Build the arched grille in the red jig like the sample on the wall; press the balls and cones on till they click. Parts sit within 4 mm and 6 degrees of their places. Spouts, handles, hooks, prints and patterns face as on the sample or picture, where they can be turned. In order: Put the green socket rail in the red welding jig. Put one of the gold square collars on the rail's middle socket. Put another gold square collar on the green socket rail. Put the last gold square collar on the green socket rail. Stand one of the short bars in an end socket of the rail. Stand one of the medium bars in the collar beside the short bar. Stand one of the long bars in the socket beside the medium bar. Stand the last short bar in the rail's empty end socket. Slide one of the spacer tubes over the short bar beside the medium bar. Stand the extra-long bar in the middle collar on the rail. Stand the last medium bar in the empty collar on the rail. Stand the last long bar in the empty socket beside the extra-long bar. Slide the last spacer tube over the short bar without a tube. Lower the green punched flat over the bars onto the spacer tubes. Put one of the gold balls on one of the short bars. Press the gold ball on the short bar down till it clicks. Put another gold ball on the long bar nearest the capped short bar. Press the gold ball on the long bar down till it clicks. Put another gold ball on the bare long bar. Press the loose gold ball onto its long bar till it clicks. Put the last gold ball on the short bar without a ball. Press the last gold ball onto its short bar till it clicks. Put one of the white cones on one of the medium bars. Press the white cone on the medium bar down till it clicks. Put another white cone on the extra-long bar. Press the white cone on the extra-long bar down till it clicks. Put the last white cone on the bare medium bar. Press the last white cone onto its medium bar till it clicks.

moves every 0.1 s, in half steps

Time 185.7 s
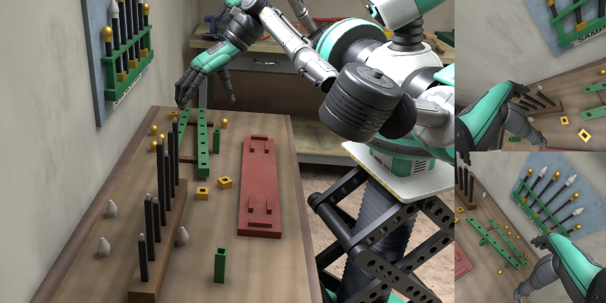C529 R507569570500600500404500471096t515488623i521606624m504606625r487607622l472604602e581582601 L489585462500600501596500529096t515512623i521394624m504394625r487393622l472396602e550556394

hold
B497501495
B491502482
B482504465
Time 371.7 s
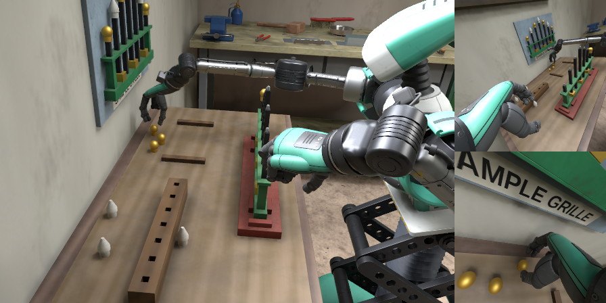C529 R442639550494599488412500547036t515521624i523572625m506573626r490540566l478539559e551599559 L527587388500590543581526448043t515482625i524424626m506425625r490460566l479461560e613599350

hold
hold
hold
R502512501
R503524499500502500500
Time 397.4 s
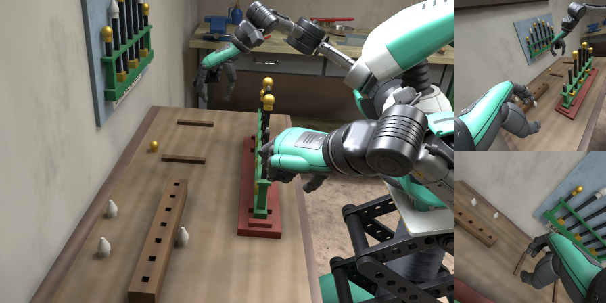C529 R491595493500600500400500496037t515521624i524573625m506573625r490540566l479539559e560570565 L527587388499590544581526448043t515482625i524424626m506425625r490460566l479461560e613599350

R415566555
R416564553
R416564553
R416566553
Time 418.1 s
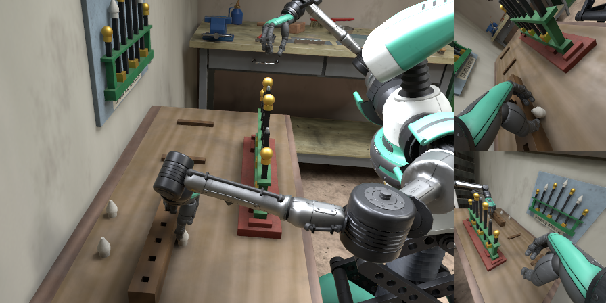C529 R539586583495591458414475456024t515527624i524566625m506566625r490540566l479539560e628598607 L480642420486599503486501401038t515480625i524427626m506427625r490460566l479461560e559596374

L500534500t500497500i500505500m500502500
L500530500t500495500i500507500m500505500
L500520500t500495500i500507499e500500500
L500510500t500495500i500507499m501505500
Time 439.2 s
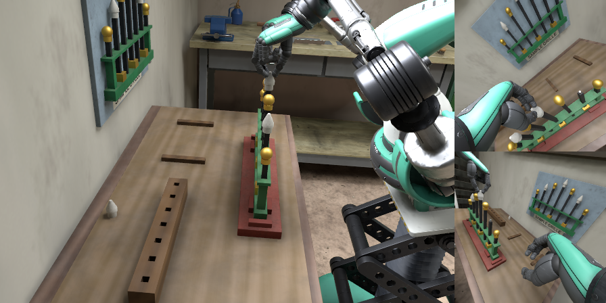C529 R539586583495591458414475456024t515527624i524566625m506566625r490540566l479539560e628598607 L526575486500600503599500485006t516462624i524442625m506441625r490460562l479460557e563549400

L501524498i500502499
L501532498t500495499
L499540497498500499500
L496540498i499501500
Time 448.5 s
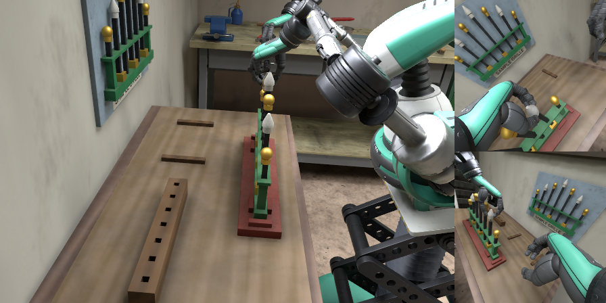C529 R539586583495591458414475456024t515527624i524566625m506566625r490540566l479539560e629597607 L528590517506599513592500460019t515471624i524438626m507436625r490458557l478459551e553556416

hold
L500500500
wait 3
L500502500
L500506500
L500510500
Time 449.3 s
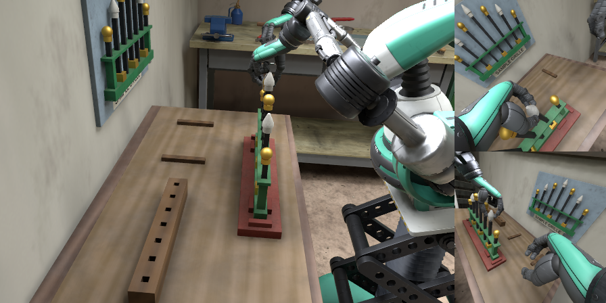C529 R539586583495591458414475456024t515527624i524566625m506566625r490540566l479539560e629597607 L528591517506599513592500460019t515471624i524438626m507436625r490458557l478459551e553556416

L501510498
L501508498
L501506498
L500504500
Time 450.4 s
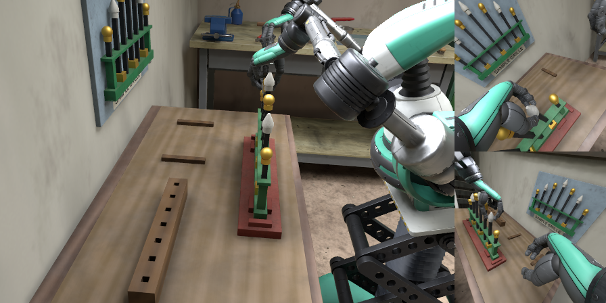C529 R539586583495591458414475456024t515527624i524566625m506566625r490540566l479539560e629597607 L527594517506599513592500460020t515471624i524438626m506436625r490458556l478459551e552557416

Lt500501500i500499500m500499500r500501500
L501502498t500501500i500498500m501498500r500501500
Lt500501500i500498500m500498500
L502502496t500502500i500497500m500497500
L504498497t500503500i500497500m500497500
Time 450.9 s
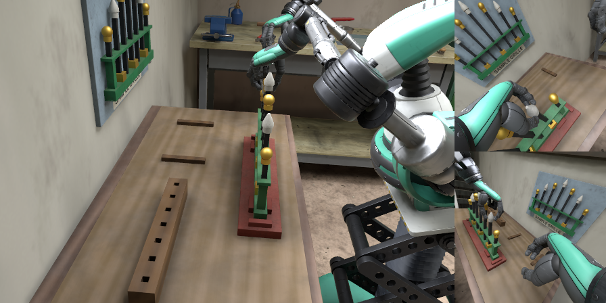C529 R539586583496591458414475456024t515527624i524566625m506566625r490540566l479539560e629597607 L528594517506599513592500460024t515473624i524435626m506434625r490458556l478459551e552557416

L504486497t500502500m500499500r500500501
L503474499t500496500i500505499m500502500r500501510l501502508
L501470498t500493500i500507499m500509500
L500474500t500494500i500506500m500509501
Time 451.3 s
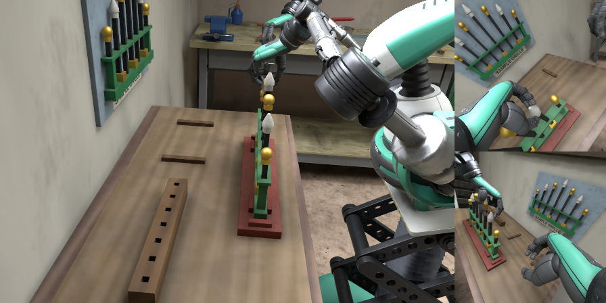C529 R539586583495591458414475456024t515527624i524566625m506566625r490540566l479539560e629597607 L528590516506599513592500460021t515472624i524437625m506435625r490460564l479461557e553556416

L500484500t500495500i500505500m500505500
Lt500496500m500503500
Lt500496500
Lt500497499i499502499m500504499r500500499
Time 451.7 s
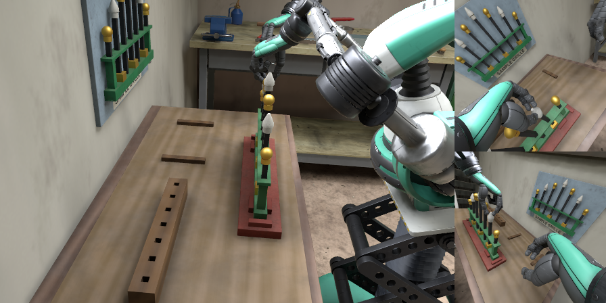C529 R539586583496591458414475456024t515527624i524566625m506566625r490540566l479539560e629597607 L528588516506599513592500460010t515466624i524442625m507441625r490459566l479461559e553556416

Lt501493498i499504499m500505498r500500497l500500498
Lt500499500i500500501m500501500r500501500l500500501
Lt500498499i500499500m500501499r500500501l500500501
Lt500494498i500501499m499503498r500500499l500500499
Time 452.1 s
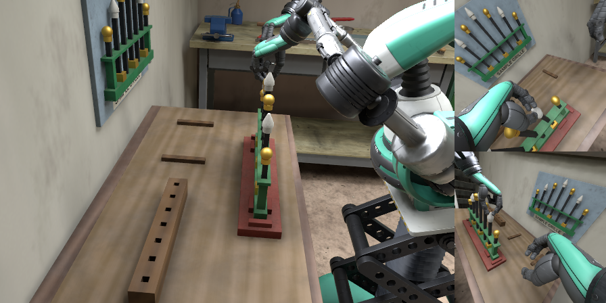C529 R539586583495591458414475456024t515527624i524566625m506566625r490540566l479539560e629597607 L528588517506599513592500460008t515465624i524443625m507442625r490460566l479461559e553556416

Lr500500497
L500502500r500500497
L500504500m500504499r500500497l501500498
L502512501r500499498l501499498e503498499
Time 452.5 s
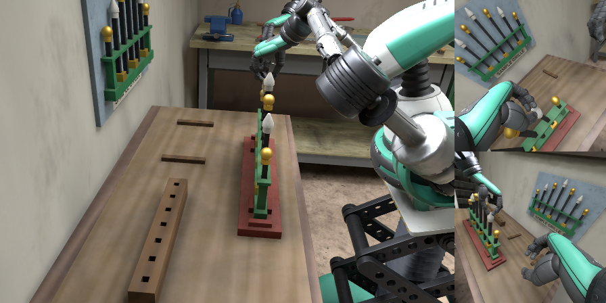C529 R539586583495591458414475456024t515527624i524566625m506566625r490540566l479539560e629597607 L528588517506599513592500460006t515464624i524443624m506442624r490460563l479461557e553556416

L503522499l500499498
L501532498m500503499
L499540497
L498540499
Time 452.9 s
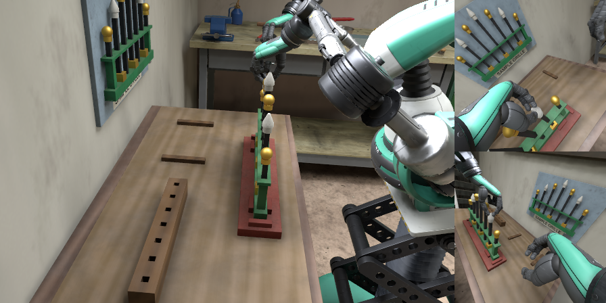C529 R540586582495591458414475456024t515527624i524566625m506566625r490540566l479539560e629597607 L528589516504599515592502460007t516464623i524443624m506442625r490459561l478460555e553556415

Li499502500
Ll501501501
Lr500500501
hold
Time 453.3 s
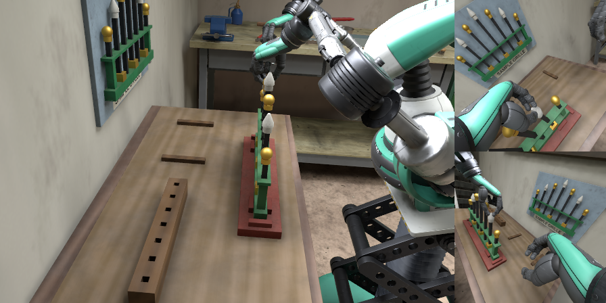C529 R540586582495591458414475456024t515527624i524566625m506566625r490540566l479539560e629598607 L528590516504599515592502460007t516464623i524443625m506441624r490459562l479460556e553556415

hold
L500538500
hold
L497540501
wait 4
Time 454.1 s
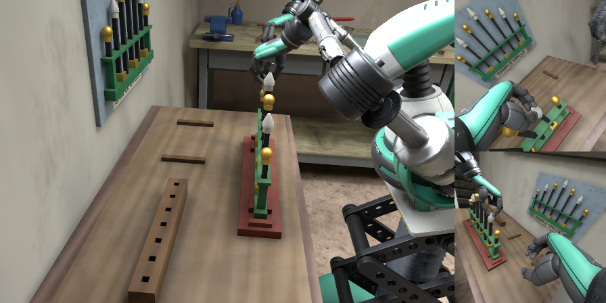C529 R540586582495591458414475456024t515527624i524566625m506566625r490540566l479539560e629598607 L528590516504599515592502460007t516464623i524443625m506441624r490459562l479461556e553556415

L500518500t500497500i500501500m500502500
L500498500t499500500i500501500m500501500
L499482502t500501500i500499500m500499500
L500466500t500502500i500498500m500498500
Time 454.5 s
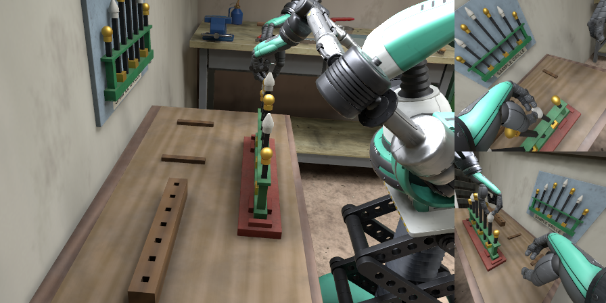C529 R539586583496591458414475456024t515527624i524566625m506566625r490540566l479539560e628598607 L527587516506599513592500460008t516464623i524442625m506441625r490459562l479461556e553556416

L502450481t501503500i500497500m500497500e515480492
L503444460t500506500i500493500m500494500r500500502l500500502
L500448429t499506500i500494500
L499462407t499504501r500500502
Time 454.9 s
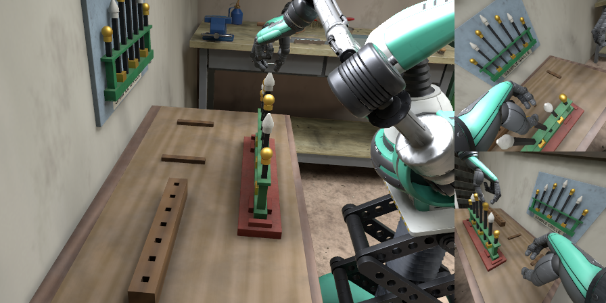C529 R539586583495591458414475456024t515527624i524566625m506566625r490540566l479539560e629597607 L528577506505599513592500460020t516470623i524436625m506435625r490459564l479461558e556553410

L500470392t499507501i500493501m500494501r500500502l500500502
L501478388t499512501i500489501m500489501e526518411
L503482389500502500500t500516500i500484500m500484500e531524409
L503486389502502501500t500515500i500486500m500485500e535532410
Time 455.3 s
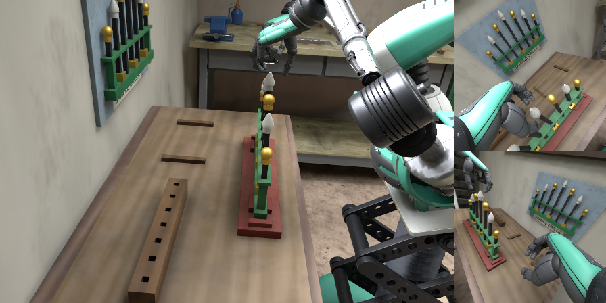C529 R539586583495591458414475456024t515527624i524566625m506566625r490540566l479539560e629597607 L528572484505599514591501459047t515484624i524422626m506422625r490459565l479461559e561557392

L501492388505504503500m500491500e539544408
L500496385508506502500e545552408
L502498386510508502500e552558412
L502504386510508502500e558564419
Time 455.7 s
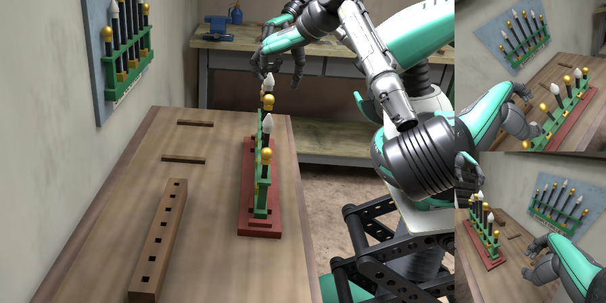C529 R539586583495591458414475456024t515527624i524566625m506566625r490540566l479539560e629597607 L528572461504598521590506456060t515491624i524416626m506416625r490459565l479461559e570567372

L502508386510506502500e562566428
L499510387510506502500e566562438
L501514388509506504500e571560447
L501518388509508504500e577558454
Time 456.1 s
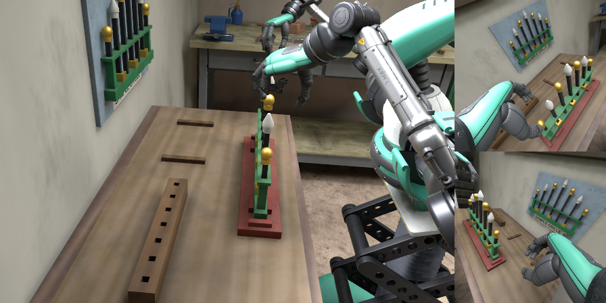C529 R539586583495591458414475456024t515527624i524566625m506566625r490540566l479539560e629597607 L528574438502596528587512453060t515491624i524416626m506416625r490459565l479461559e583581359

L502522386510508502500
L501524388510506502500
L500528390510506502500
L500528390510506502500
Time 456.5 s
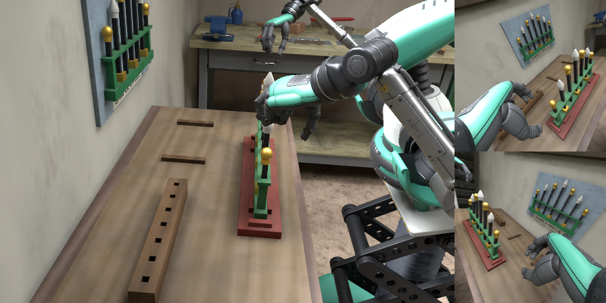C529 R539586583495591458414475456024t515527624i524566625m506566625r490540566l479539560e629598607 L527579416501594535585518450060t515491624i524416626m506416625r490459565l479461559e599592352

L500530390510506502500
L501530393509506504500
L502528402509506504500
L501524417507506503500
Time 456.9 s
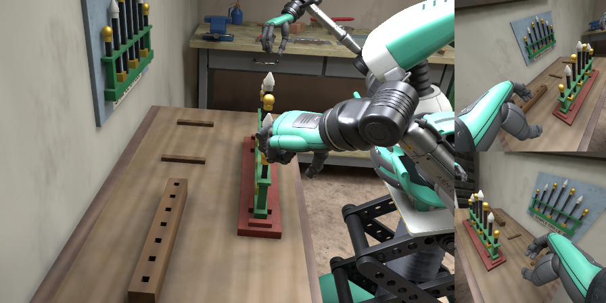C529 R539586583495591458414475456024t515527624i524566625m506566625r490540566l479539560e629598607 L527585395500591542582524448060t515491624i524416626m506416625r490459565l479461559e610598350

L501518441505504503500
L500510462
L499504482
hold
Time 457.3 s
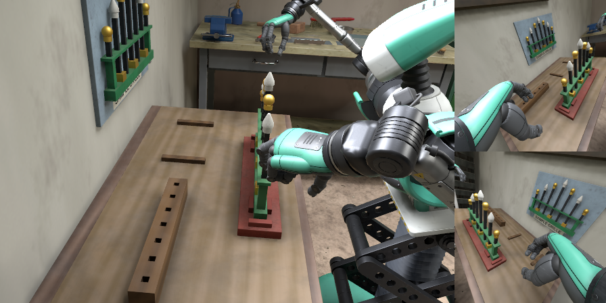C529 R539586583495591458414475456024t515527624i524566625m506566625r490540566l479539560e629598607 L527587388499590544581526448060t515491624i524416626m506416625r490459565l479461559e613599350

hold
hold
hold
hold
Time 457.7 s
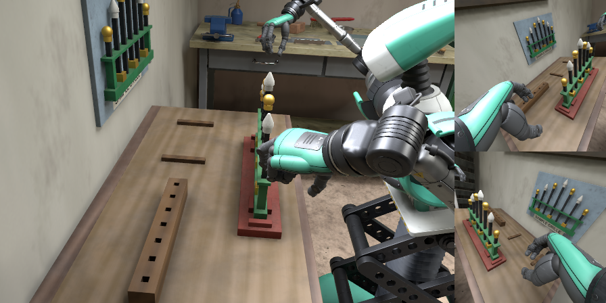C529 R539586583495591458414475456024t515527624i524566625m506566625r490540566l479539560e629598607 L527587388500590543581526448060t515491624i524416626m506416625r490459565l479461559e613599350

hold
hold
hold
hold
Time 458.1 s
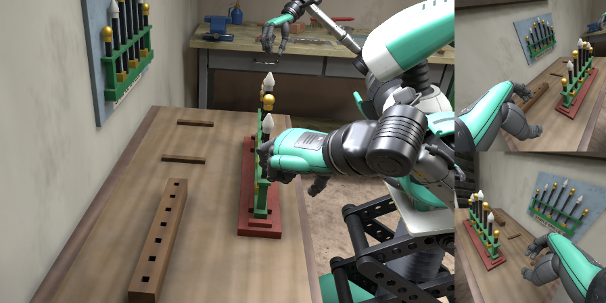C529 R539586583495591458414475456024t515527624i524566625m506566625r490540566l479539560e629598607 L527587388500590543581526448060t515491624i524416626m506416625r490459565l479461559e613599350

done
